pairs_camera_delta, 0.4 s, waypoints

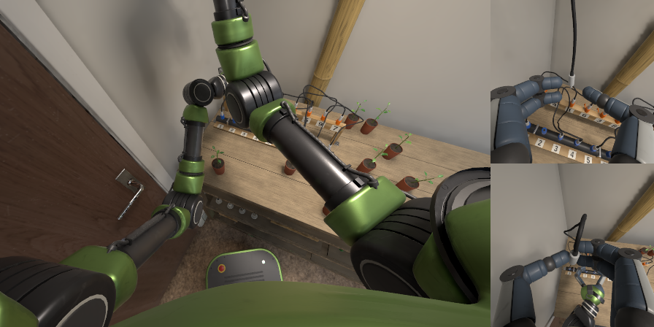R -91 -490 434, 18 -32 93, 98 14 -14, 5, tips 0 -11 127, 12 10 131, -12 12 131. L -18 -344 685, 22 -66 72, 97 8 -23, 27, tips 0 23 129, 12 -22 131, -12 -21 130. Base. Camera 1610, 0 -51 -86

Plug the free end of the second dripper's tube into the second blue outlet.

R: position x=+0 y=+0 z=+0 grip=-5 thumb thumb_x=+0 thumb_y=+3 thumb_z=-1 index index_x=+0 index_y=-2 index_z=-1 middle middle_x=+0 middle_y=-5 middle_z=-2 | L: position x=+12 y=-34 z=+39 rotation rx=+3.3 ry=+3.3 rz=-2.3 grip=+1 thumb thumb_x=+0 thumb_y=+0 thumb_z=+0 index index_x=+0 index_y=+0 index_z=+0 middle middle_x=+0 middle_y=+1 middle_z=+1 | base forward=+0 left=+0 turn_left=+0.0
